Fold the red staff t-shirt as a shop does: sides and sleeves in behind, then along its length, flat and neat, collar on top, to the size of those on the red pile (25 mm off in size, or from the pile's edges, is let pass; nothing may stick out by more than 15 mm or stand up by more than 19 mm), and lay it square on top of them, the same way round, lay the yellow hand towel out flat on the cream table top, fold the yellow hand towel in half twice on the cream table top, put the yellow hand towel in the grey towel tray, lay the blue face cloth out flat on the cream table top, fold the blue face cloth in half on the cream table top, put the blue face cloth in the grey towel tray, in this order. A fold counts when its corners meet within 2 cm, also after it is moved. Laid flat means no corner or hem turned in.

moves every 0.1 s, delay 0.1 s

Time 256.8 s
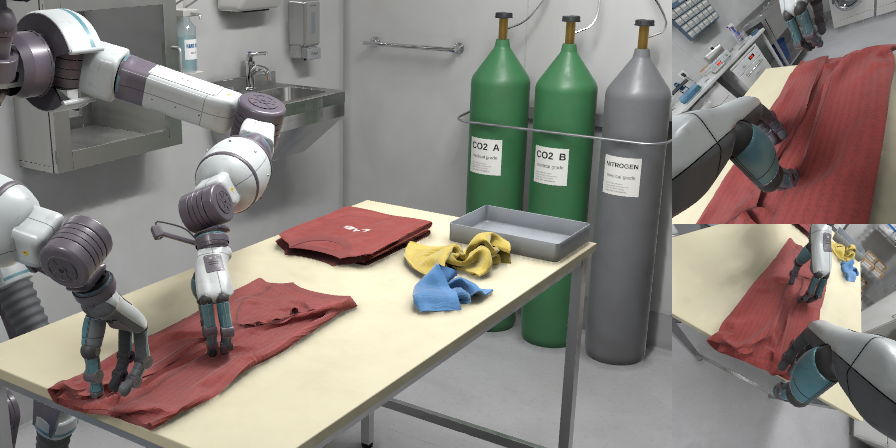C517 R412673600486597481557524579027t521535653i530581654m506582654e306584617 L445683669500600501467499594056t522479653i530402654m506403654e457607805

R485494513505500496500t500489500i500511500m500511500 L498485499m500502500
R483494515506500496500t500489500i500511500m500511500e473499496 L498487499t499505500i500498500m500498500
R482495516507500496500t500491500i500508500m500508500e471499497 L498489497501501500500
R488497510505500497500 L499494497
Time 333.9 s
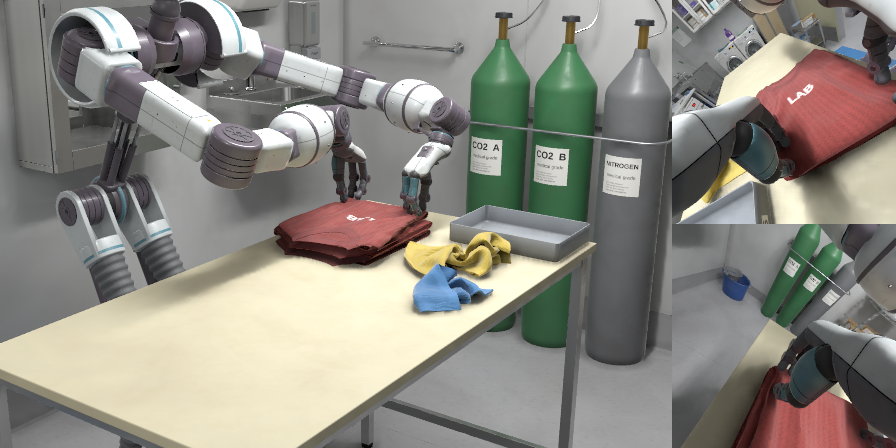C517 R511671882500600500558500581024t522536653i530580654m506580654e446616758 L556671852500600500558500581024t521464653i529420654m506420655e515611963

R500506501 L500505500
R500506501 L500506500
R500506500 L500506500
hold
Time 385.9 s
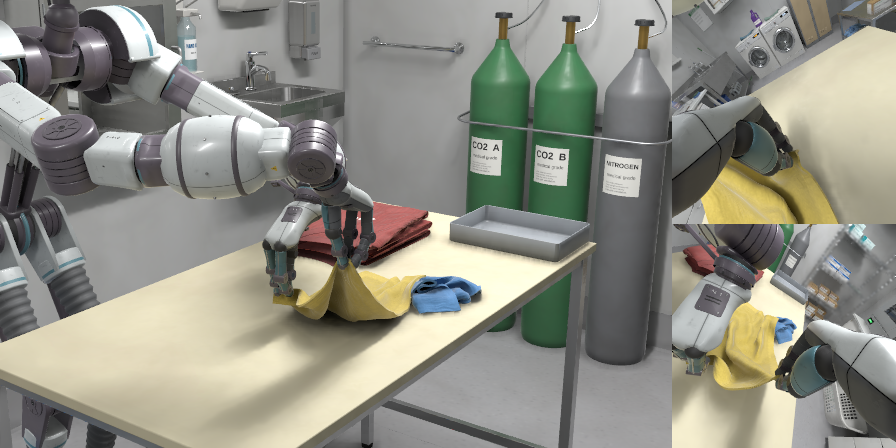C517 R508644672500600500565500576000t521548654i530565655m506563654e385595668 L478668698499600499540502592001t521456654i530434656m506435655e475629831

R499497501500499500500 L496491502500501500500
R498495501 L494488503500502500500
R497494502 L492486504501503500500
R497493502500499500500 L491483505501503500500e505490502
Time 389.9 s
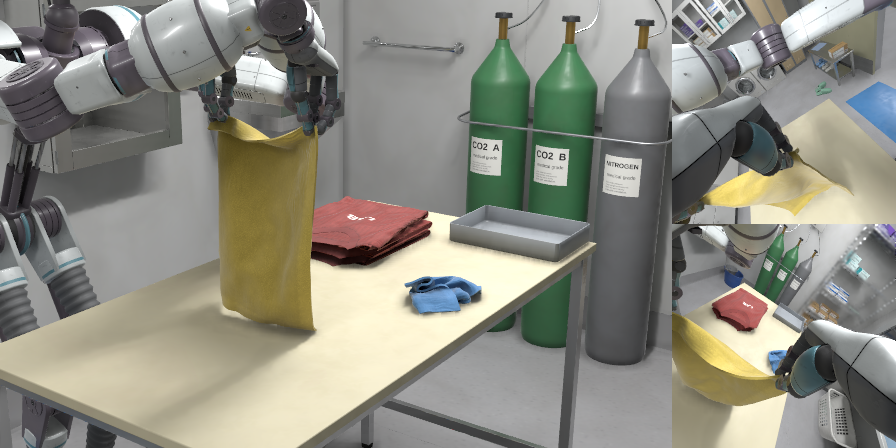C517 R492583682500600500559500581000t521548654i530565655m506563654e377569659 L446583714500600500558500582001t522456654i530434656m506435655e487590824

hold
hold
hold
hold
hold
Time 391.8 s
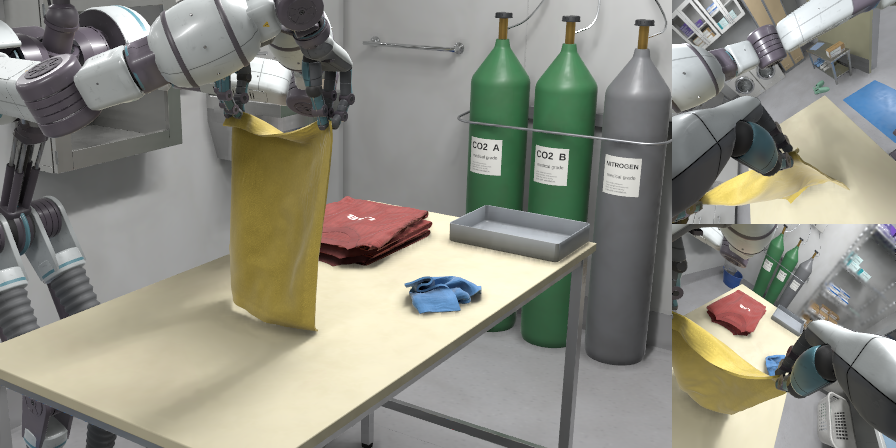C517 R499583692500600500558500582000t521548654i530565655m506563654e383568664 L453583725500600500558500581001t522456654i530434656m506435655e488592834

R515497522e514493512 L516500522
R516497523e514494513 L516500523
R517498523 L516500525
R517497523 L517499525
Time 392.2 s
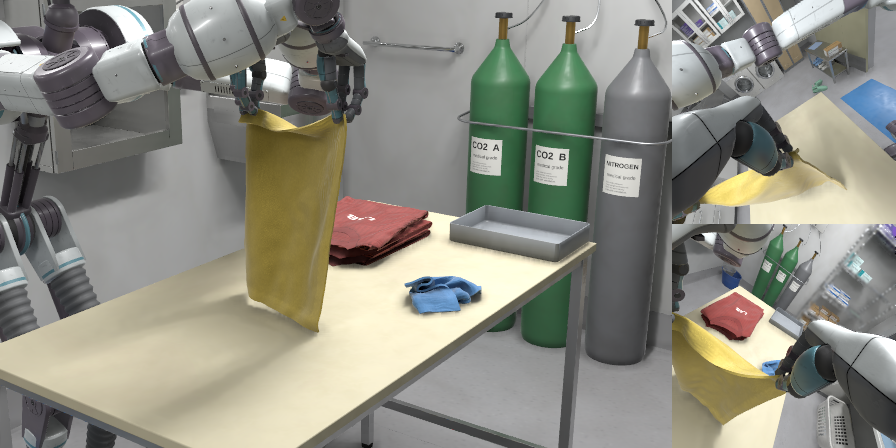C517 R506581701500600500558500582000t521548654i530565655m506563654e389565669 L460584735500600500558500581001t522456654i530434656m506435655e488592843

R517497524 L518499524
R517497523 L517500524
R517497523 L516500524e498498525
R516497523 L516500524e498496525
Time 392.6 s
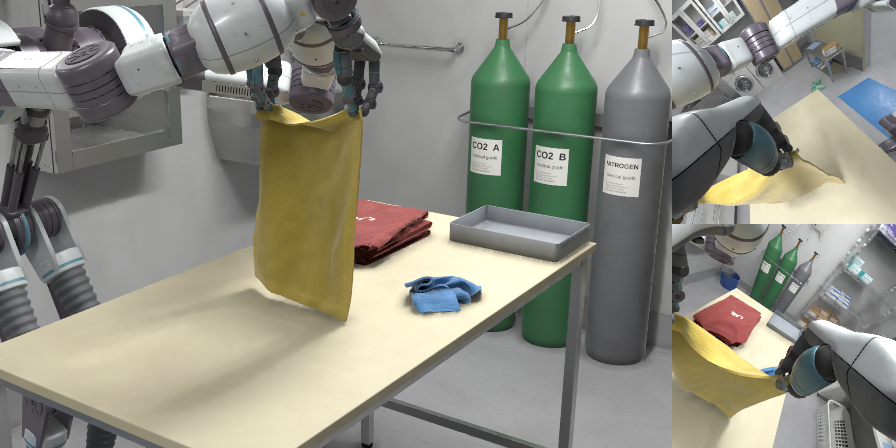C517 R514580711500600500558500582000t521548654i530565655m506563654e397564677 L468583745500600500558500581001t522456654i530434656m506435655e488593854

R515497522 L516500523
R515497521e514492518 L515500521
R514497519e512492517 L514499519
R513498517e510494516 L513500519
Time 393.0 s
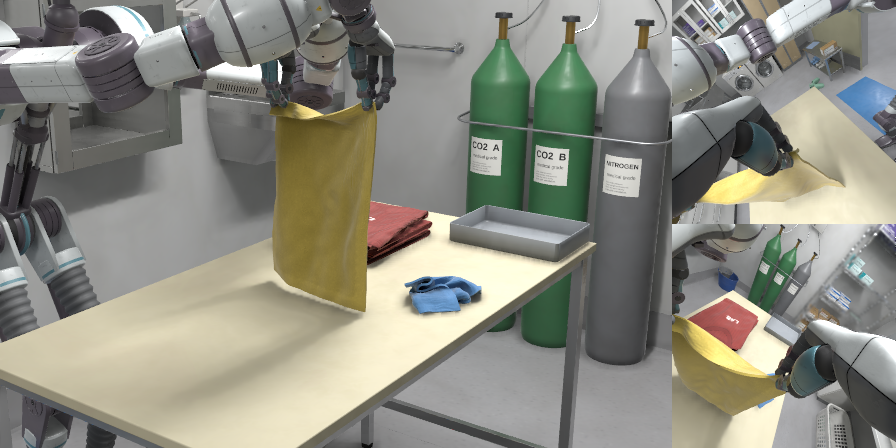C517 R520579721500600500558500582000t521548654i530565655m506563654e403561685 L474583755500600500558500581001t522456654i530434656m506435655e487592864

R511499516 L511500517
R510498515 L510500515
R509498511 L509500512
R507499509 L507500509
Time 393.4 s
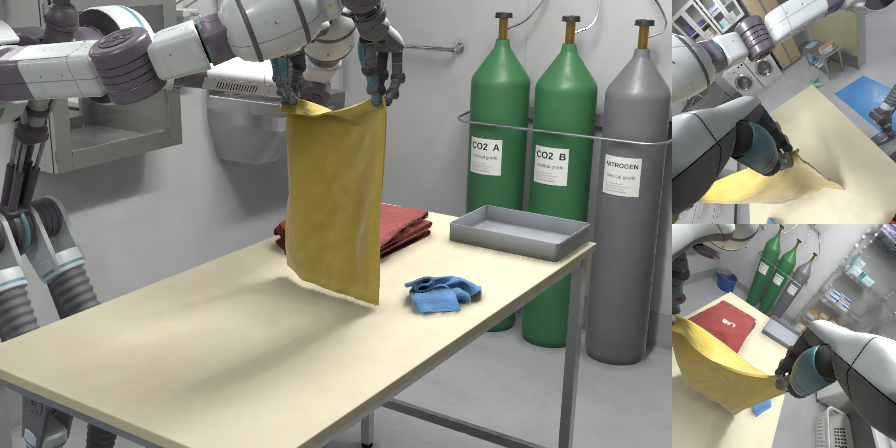C517 R525578727500600500558500582000t521548654i530565655m506563654e408559692 L479583762500600500558500581001t522456654i530434656m506435655e485592871

R504499506 L505499506
R503500504 L503500504
hold
hold
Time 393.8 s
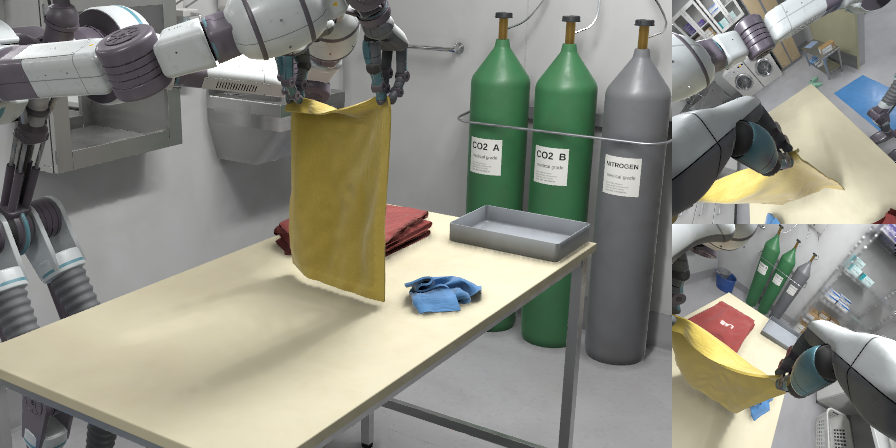C517 R527578730500600500558500582000t521548654i530565655m506563654e410558695 L481583765500600500558500581001t522456654i530434656m506435655e484592874

hold
hold
hold
R497503496 L497503497
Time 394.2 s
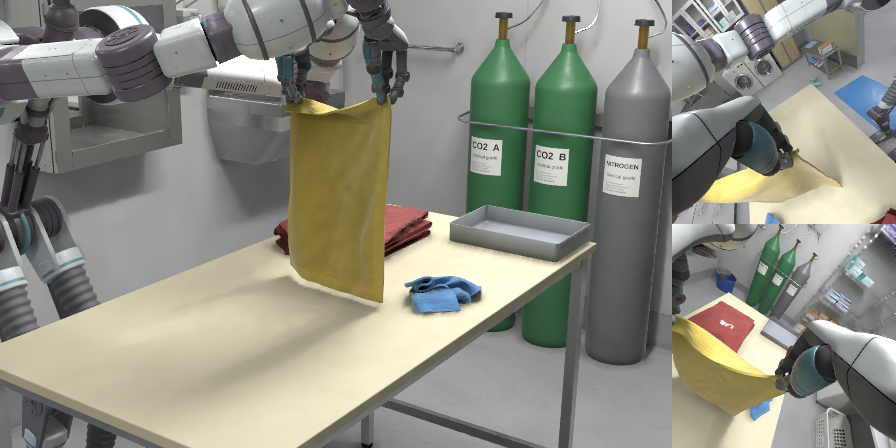C517 R527578730500600500558500582000t521548654i530565655m506563654e410558695 L481583765500600500558500581001t522456654i530434656m506435655e484592874

R495506492501501500500 L494506493
R493508488502501499500 L492508490
R492508488502500499500 L492507490
R492509488 L492508490499501500500
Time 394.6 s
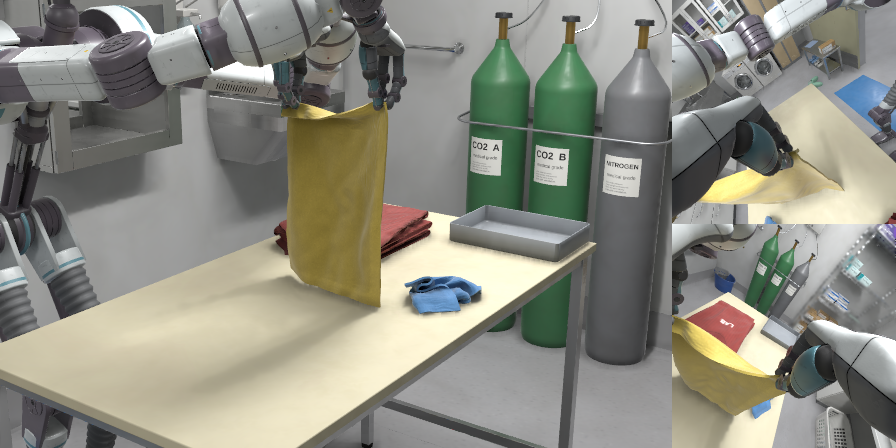C517 R525581726501600501559498581000t521548654i530565655m506563654e408561691 L479586762500600501558500581001t522456654i530434656m506435655e485593872

R492510489501500499500 L493509490
R492510489502500499500e487509483 L493511490
R491512487 L492512489
R490513486502500499500 L491512488
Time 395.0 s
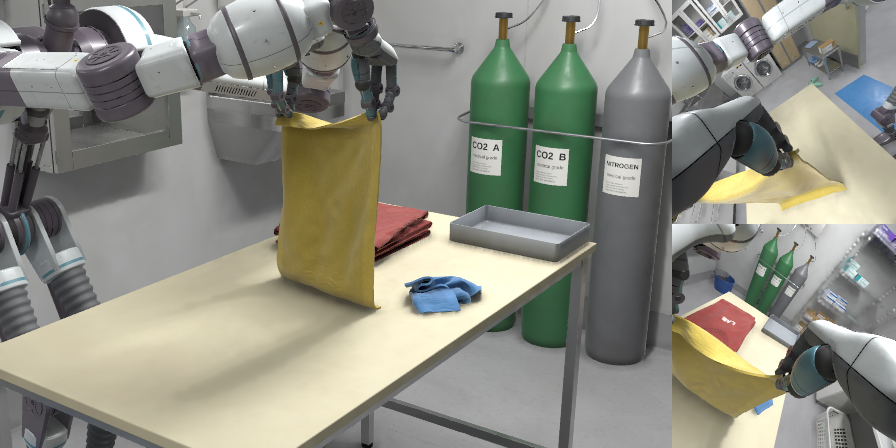C517 R521585722502600503559496581000t521548654i530565655m506563654e403565684 L476590758500600500559500581001t522456654i530434656m506435655e485596870

R490514486502500499500 L490512488
R489513485502500499500 L490513487
R489514485502500499500 L490513487
R489515485502500499500 L490514487
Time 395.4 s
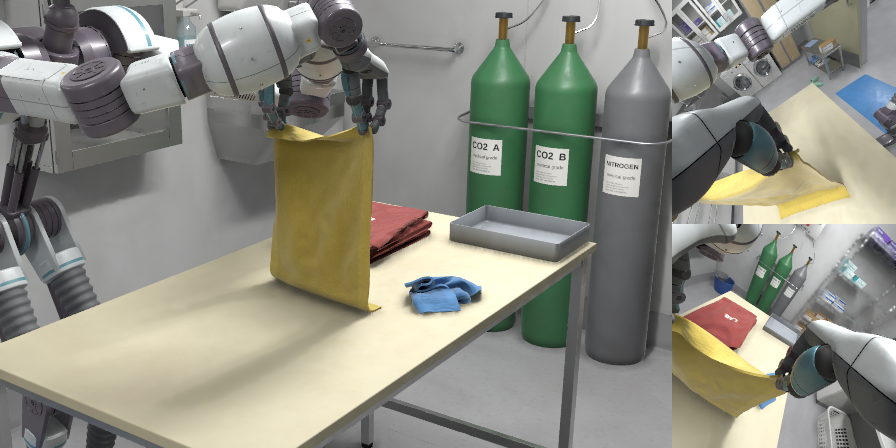C517 R517591715504600506559493581000t521548654i530565655m506563654e398571677 L471596752500600500559500581001t522456654i530434656m506435655e485599866

R489516485502499499500 L490515486
R488516484502499499500 L490516486
R488517484502500499500 L489515485e500505492
R488517483502500499500 L489515485
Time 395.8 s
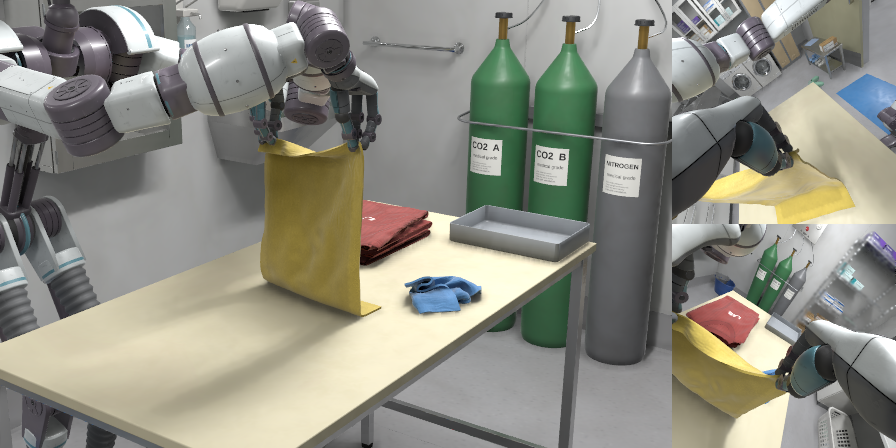C517 R512598709506599508558490581000t521548654i530565655m506563654e392578671 L467602746500600500559500581001t522456654i530434656m506435655e485603862

R488517483502500499500e483513487 L489516485
R488518482502500498500e482513486 L489517485
R487518482503500498500 L488517485
R487519482503500499500 L488518484
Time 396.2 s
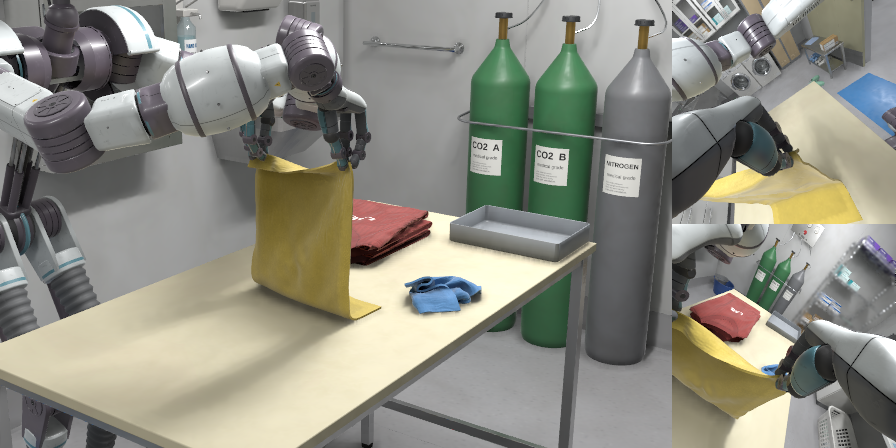C517 R507605701509599511558486580000t521548654i530565655m506563654e384584665 L462610739500600500559500581001t522456654i530434656m506435655e484605858

R487519481502500499500 L488518484
R487519482502500499500 L488518484
R487519482503500498500 L488518484
R487520482503500498500 L488518484
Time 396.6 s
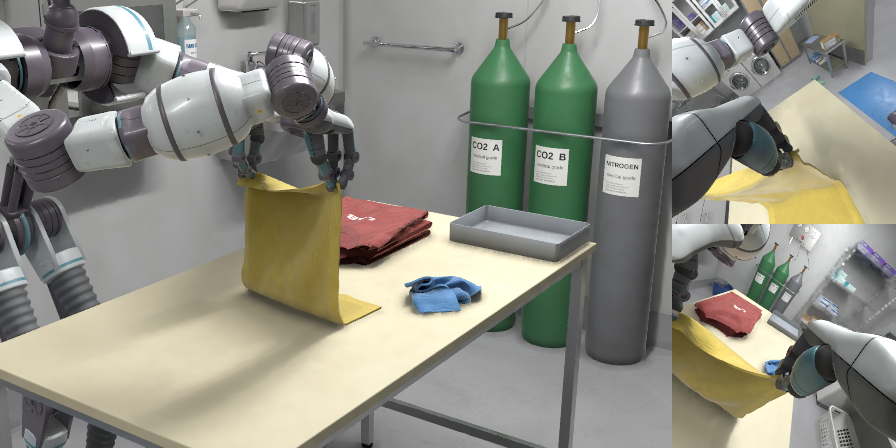C517 R501614694511598515558482580000t521548654i530565655m506563654e377592661 L457618732500600500559500581001t522456654i530434656m506435655e484610853

R486521481502500499500e482513492 L488519484
R486520482502500499500e482511492 L488519484
R487519482502500498500 L488518484
R486521481503500498500 L488519484
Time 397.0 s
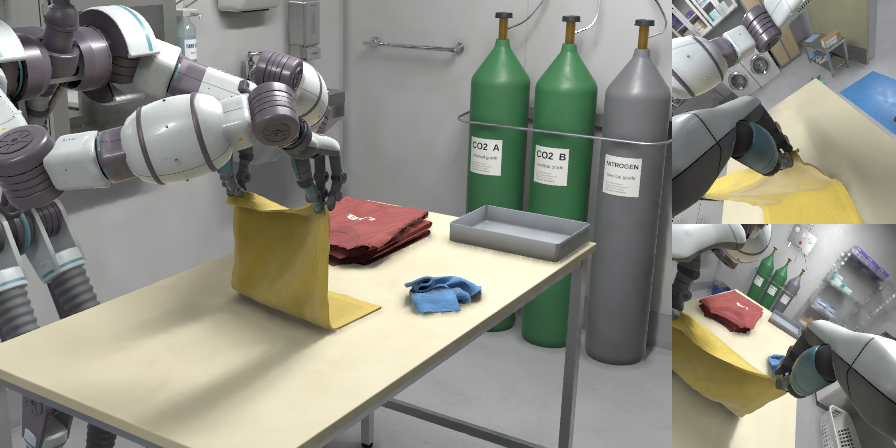C517 R495622686513597518557477579000t521548654i530565655m506563654e369598657 L452626725500600500559500581001t522456654i530434656m506435655e482614847

R486520481503499498500 L487519483
R487521481502499499500 L488519483
R487521482502500499500 L488519484
R487520482503500498500 L488519485
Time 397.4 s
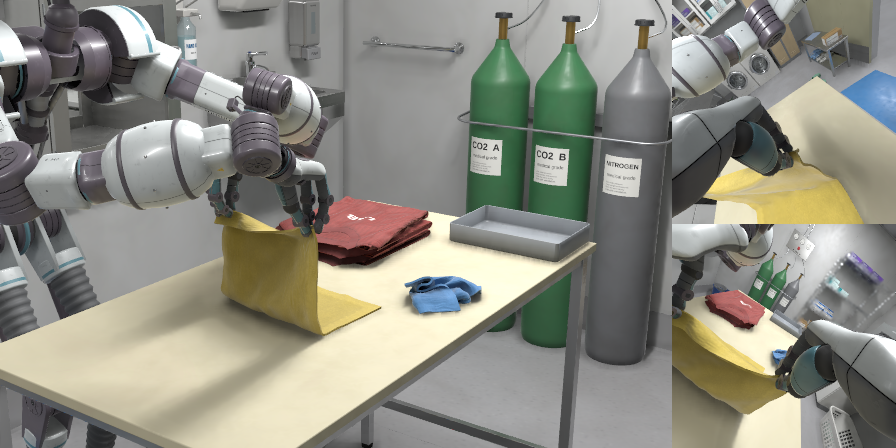C517 R490631678516596522556473578000t521548654i530565655m506563654e362605655 L447634718500600500559500581001t522456654i530434656m506435655e480619841

R487520482e484510496 L488519484
R487520482502500499500e485508496 L488518484
R487519482503500498500e486510498 L488518484e495507488
R487520482 L489518484
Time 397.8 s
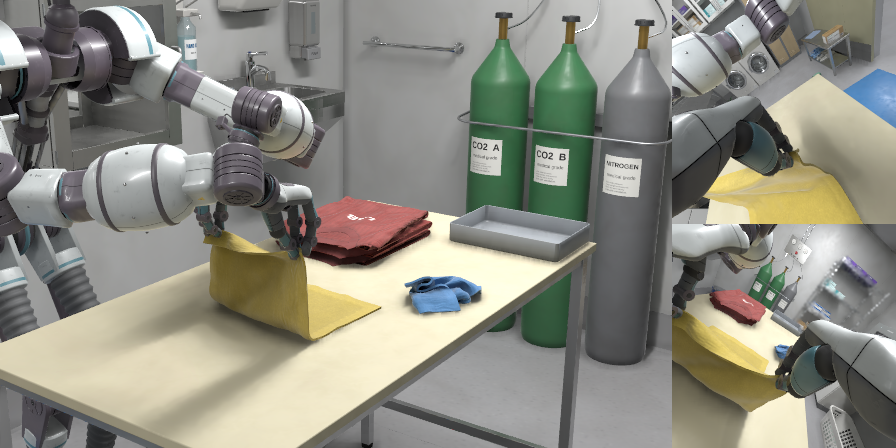C517 R483641669519595526555468577000t521548654i530565655m506563654e354611653 L441643710500600500559500581001t522456654i530434656m506435655e478625833

R487520483502500499500 L489518485
R488520484502500498500 L488519485
R488520483502500498500 L489518485
R488518483502500499500 L489517485
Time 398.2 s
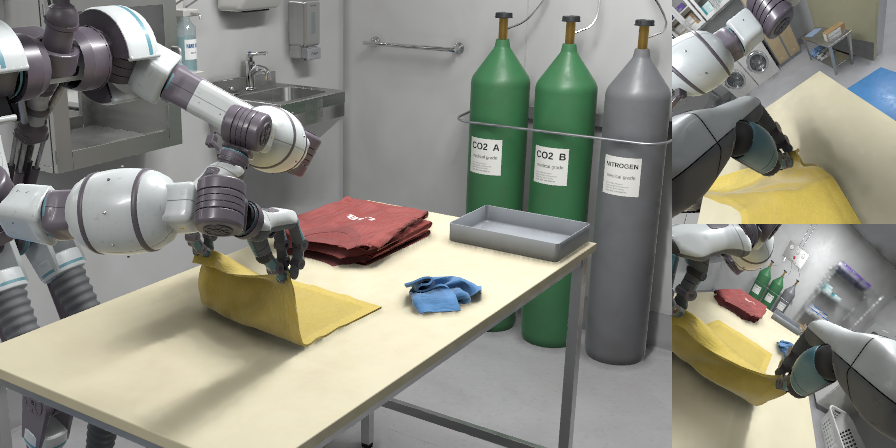C517 R479648663521593529554464576000t521548654i530565655m506563654e350615653 L436651704500600500559500581001t522456654i530434656m506435655e475628829

R488518484502500499500 L490517486
R488518484502500499500 L489517486
R488519484502500499500 L490517486
R489517485502500498500e494505500 L490516487
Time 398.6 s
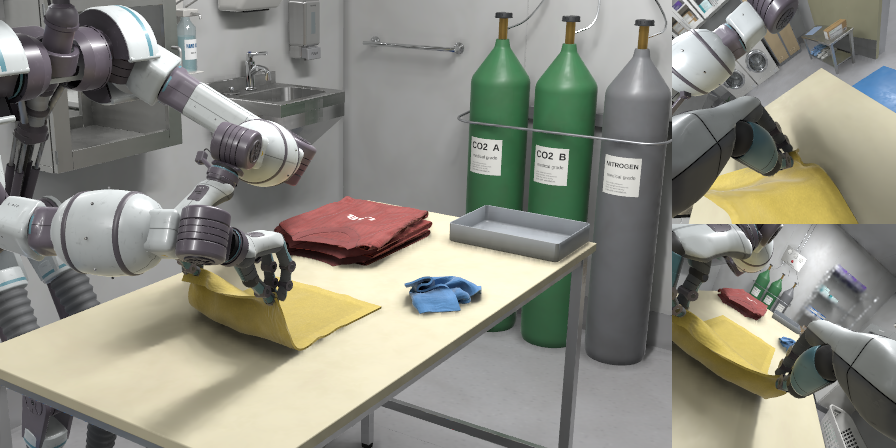C517 R474656655523592532554461575000t521548654i530565655m506563654e347619654 L432658697500600500559500581001t522456654i530434656m506435655e472632823

R490517486502500498500e495504500 L490516487
R490517486502500499500 L490515487
R490516486502500499500 L491515488
R490515486 L492514489
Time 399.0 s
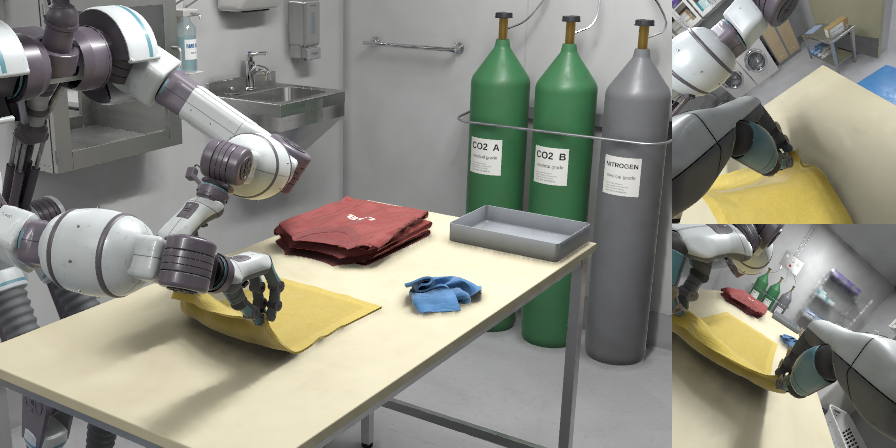C517 R469664649525590535553457573000t521548654i530565655m506563654e345621654 L428665692500600500559500581001t522456654i530434656m506435655e469635818

R491515487501500499500 L491513489
R491514489502500499500 L492513489
R492514489502500499500 L492513489
R492513489501500499500 L492512490
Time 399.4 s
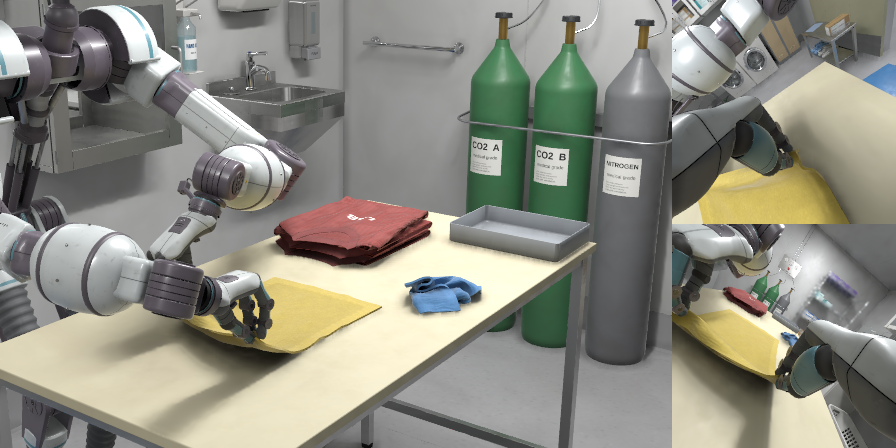C517 R465670644527589537552454572000t521548654i530565655m506563654e345624655 L424671687500600500559500581001t522456654i530434656m506435655e466638814

R492512489501500499500 L494511491
R493511490501500499500 L494510492
R493511491 L494510492
R494510492501500500500 L494510493
